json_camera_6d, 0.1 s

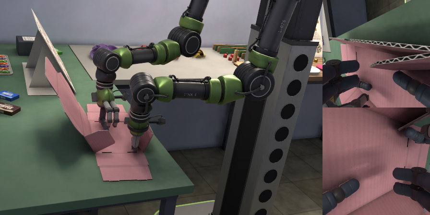R -176 75 1391, 16 96 -25, 40 -29 -87, 45, tips 0 -32 129, 12 30 130, -12 30 130. L -90 75 1366, -16 27 95, -3 96 -28, 45, tips 0 31 130, 12 -31 130, -12 -30 131. Base. Camera 650, 13 -91 -38
{"right": {"position": [-0.176, 0.075, 1.391], "rotation": [0.904, -0.041, 0.425, 0.396, -0.291, -0.871], "gripper": 0.045, "thumb": [0.000, -0.032, 0.129], "index": [0.012, 0.030, 0.130], "middle": [-0.012, 0.030, 0.130]}, "left": {"position": [-0.090, 0.075, 1.366], "rotation": [0.986, 0.076, 0.149, -0.031, 0.958, -0.284], "gripper": 0.045, "thumb": [0.000, 0.031, 0.130], "index": [0.012, -0.031, 0.130], "middle": [-0.012, -0.030, 0.131]}, "base": [0.000, 0.000, 0.000]}

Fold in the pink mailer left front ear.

{"right": {"position": [-0.174, 0.081, 1.394], "rotation": [0.906, -0.048, 0.419, 0.387, -0.303, -0.871], "gripper": 0.056, "thumb": [0.000, -0.042, 0.133], "index": [0.012, 0.030, 0.131], "middle": [-0.012, 0.031, 0.130]}, "left": {"position": [-0.082, 0.077, 1.375], "rotation": [0.986, 0.077, 0.149, -0.029, 0.953, -0.302], "gripper": 0.045, "thumb": [0.000, 0.031, 0.130], "index": [0.012, -0.030, 0.131], "middle": [-0.012, -0.031, 0.131]}, "base": [0.000, 0.000, 0.000]}
